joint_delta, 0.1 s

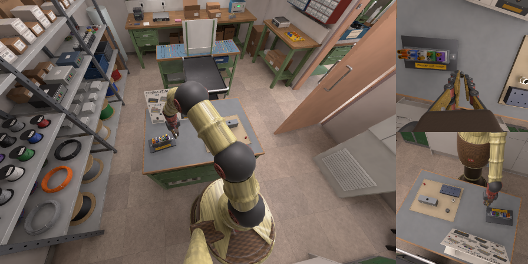R joints -22 34 30 81 -1 36 8, 606 229 136, -1 -1 -100, 25 -97 1, 10. Torso joints 411. Base. Camera 48 180 1028, 52 -12 -85, -22 -98 0

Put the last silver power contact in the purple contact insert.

R466537477451509531527490 B500500500
